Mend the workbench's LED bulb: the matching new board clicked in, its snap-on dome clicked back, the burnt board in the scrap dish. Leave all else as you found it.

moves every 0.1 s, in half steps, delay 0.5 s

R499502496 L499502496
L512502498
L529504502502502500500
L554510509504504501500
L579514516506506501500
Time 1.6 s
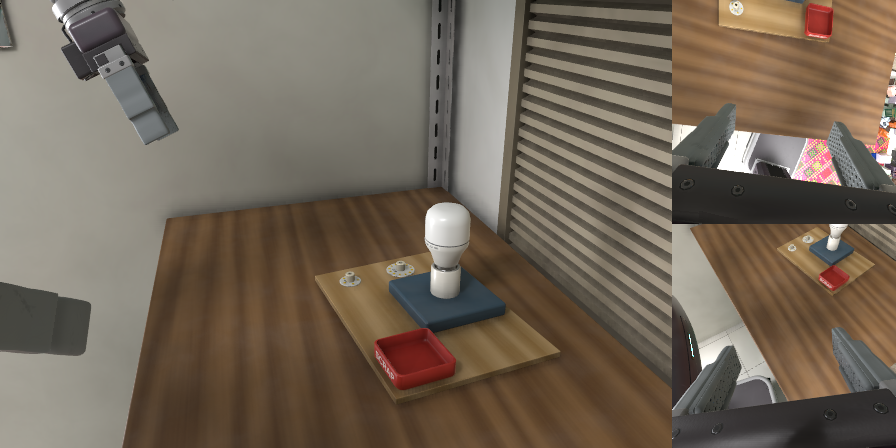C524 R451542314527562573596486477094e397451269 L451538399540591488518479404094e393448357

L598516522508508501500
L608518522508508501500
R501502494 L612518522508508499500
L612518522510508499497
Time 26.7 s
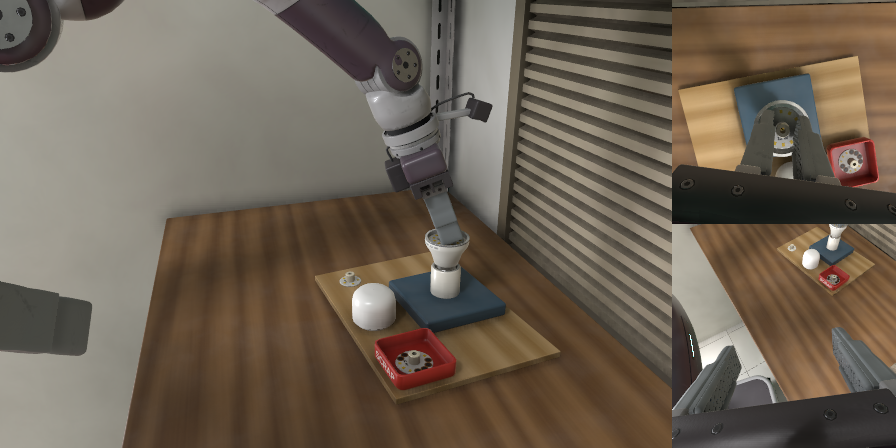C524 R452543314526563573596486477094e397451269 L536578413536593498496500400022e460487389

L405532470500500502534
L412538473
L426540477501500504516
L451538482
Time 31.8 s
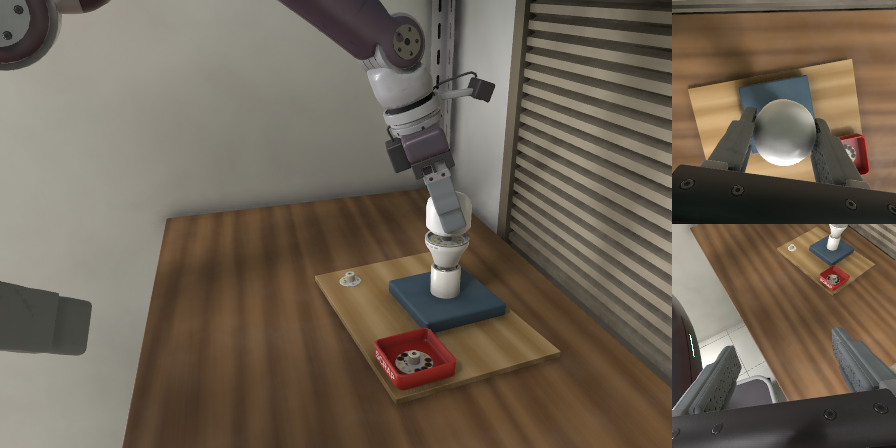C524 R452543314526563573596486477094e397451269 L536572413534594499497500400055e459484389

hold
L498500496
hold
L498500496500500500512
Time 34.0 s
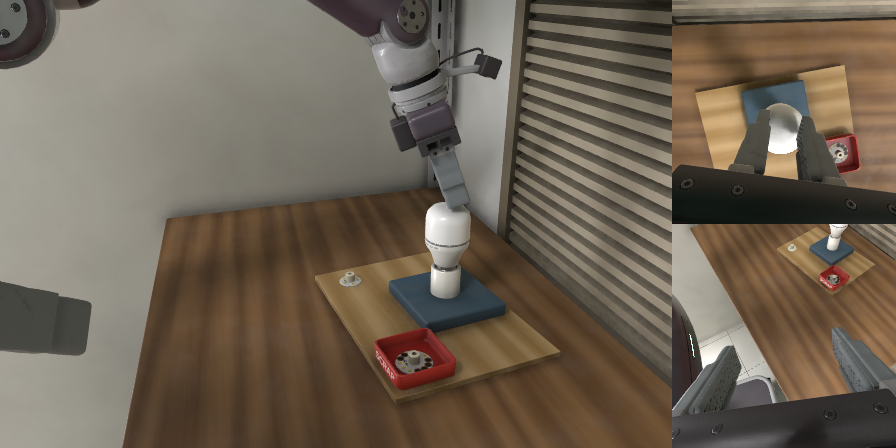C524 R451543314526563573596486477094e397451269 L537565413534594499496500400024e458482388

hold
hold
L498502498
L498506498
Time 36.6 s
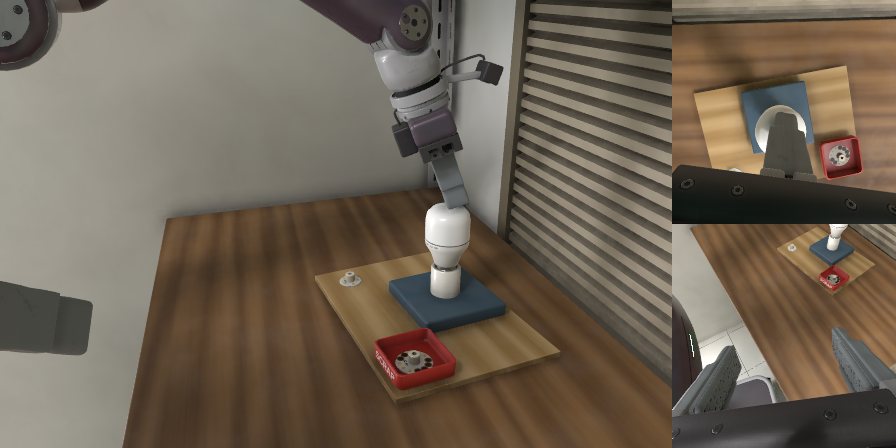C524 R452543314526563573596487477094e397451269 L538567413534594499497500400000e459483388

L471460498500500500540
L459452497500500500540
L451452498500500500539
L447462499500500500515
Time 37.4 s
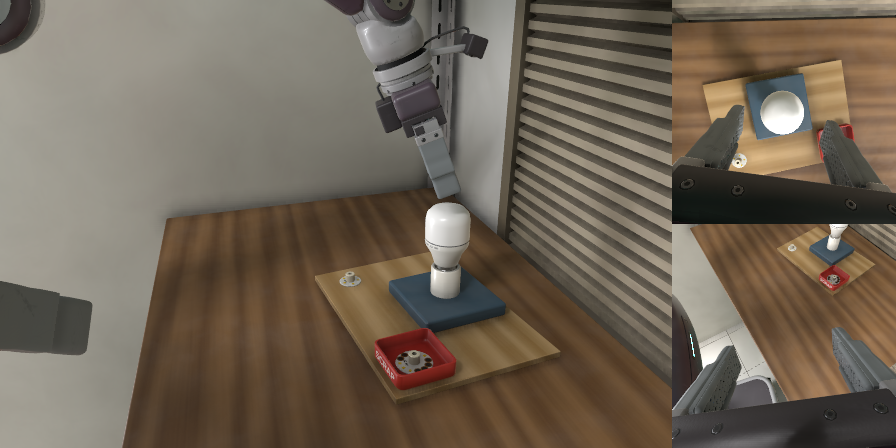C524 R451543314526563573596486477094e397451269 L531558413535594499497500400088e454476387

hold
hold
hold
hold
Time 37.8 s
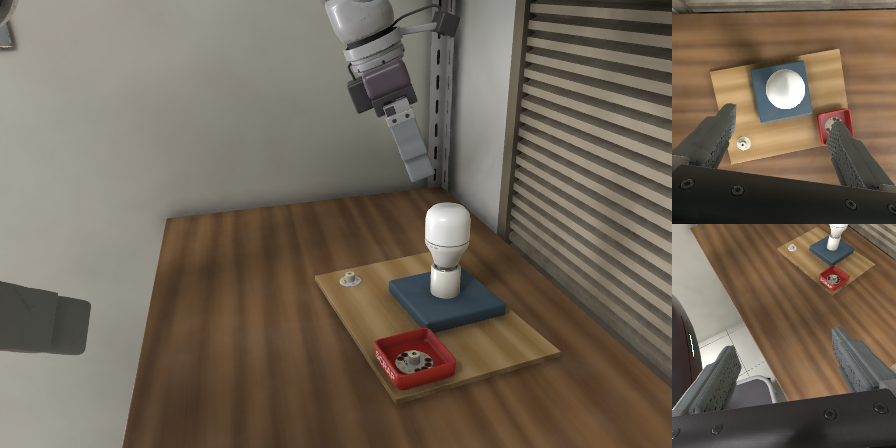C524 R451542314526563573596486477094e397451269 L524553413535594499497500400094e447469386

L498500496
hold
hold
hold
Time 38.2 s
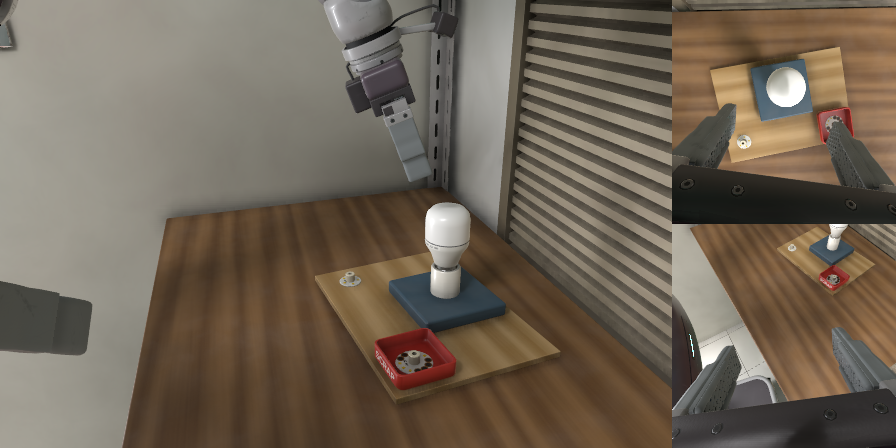C524 R452543314526563573596486477094e397451269 L524553413535594499497500400094e447469386

hold
hold
hold
hold
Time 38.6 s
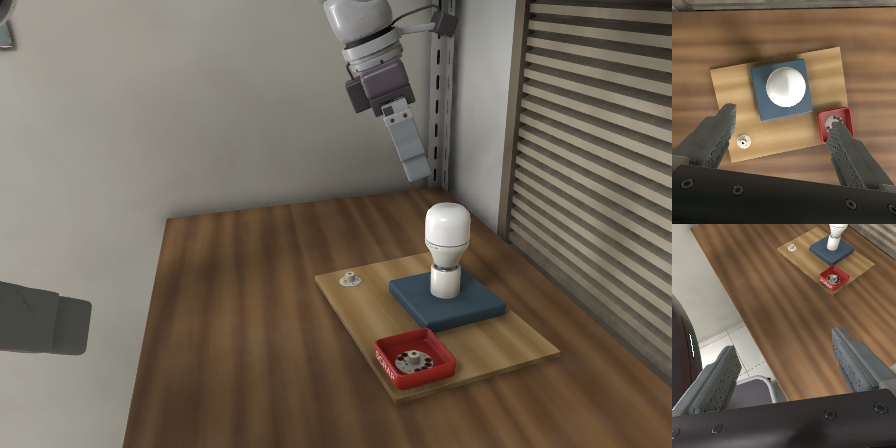C524 R451543314526563573596486477094e397451269 L524553413535594499497500400094e447469386

hold
hold
hold
hold
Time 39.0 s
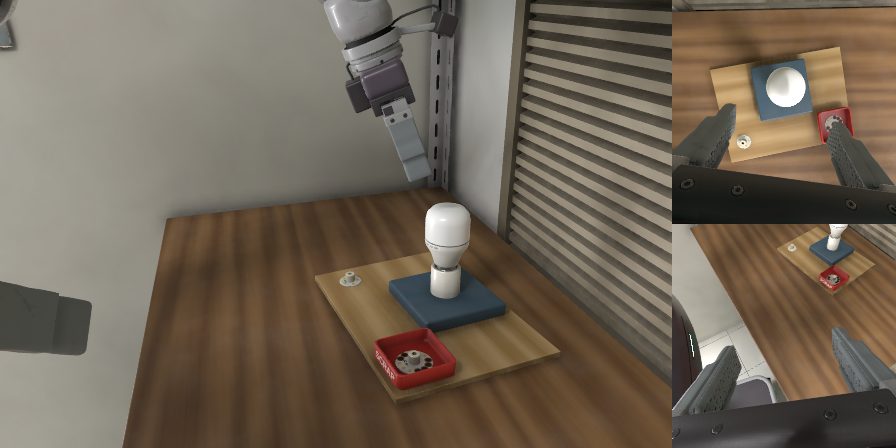C524 R451543314526563573596486477094e397451269 L524553413535594499497500400094e447469386

done
